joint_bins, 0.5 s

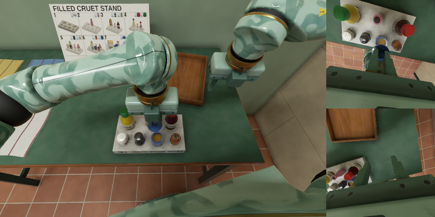R joints 121 64 -109 137 -126 101 -120, 391 -264 999, 20 -7 -98, -33 -95 0, 50. L joints 84 4 -78 109 128 -133 137, 346 -47 966, 0 0 -100, -24 -97 0, 13. Torso joints 302. Base. Head -15 56. Camera 149 -19 1325, 54 -14 -83, -26 -97 0

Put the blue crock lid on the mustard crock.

127 128 127 128 127 127 129 116 94 129 123 125 92 127 117 22 130 128 128 128 128 128
